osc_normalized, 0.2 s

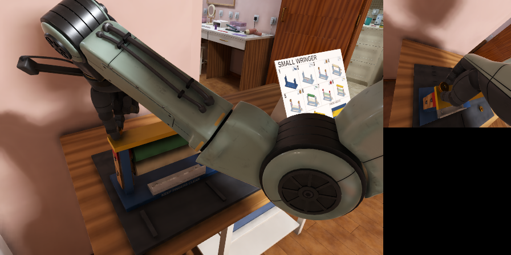R 699 271 192, -1 0 -100, 81 -58 0, 11, tips 17 34 148, 21 75 150, 8 54 76, -14 51 68. Base. Camera 219 388 474, 71 -48 -51, -55 -84 2

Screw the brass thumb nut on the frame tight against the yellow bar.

[0.000, 0.000, 0.000, 0.000, 0.000, 0.000, 1.00, -0.010, -0.037, 0.020, -0.009, 0.035, 0.022, 0.000, 0.000, 0.000, 0.000, 0.000, 0.000, 0.000, 0.000, 0.000]
